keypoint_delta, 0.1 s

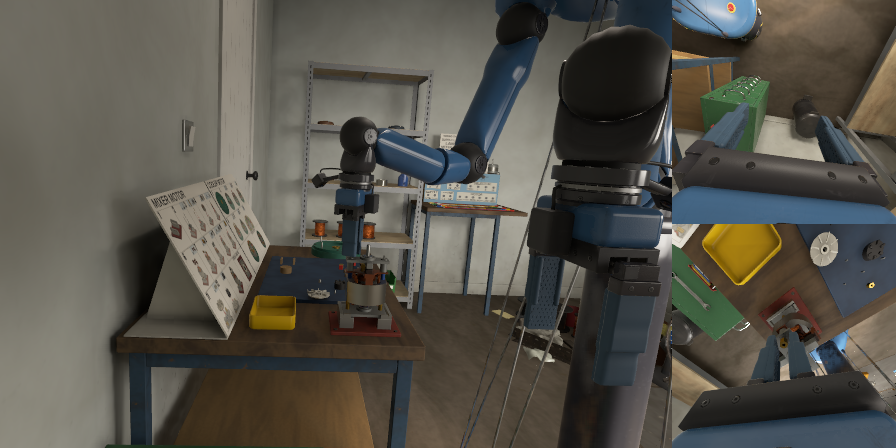R 43 188 838, 0 100 0, 38 0 93, 17. L 219 150 355, 0 100 0, 7 0 -100, 94. Base. Camera 350, 1 16 99, 100 -6 0

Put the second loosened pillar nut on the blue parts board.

R500500500485501511514501489 L500500500 B500500500
